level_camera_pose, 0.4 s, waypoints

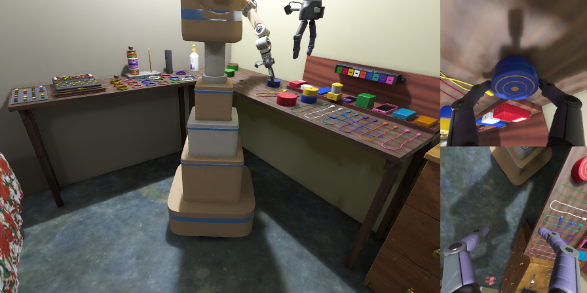R 281 110 855, 0 100 0, 65 0 76, 89, tips 0 -53 146, 0 53 146. L 350 372 1534, 38 92 -8, 22 0 98, 78, tips 0 50 146, 0 -45 147. Base. Camera 1142, 1 49 87, 100 -3 0
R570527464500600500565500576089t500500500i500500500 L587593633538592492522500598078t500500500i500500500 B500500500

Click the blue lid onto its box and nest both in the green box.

L591581626538592492522500598063t500496500i500505500
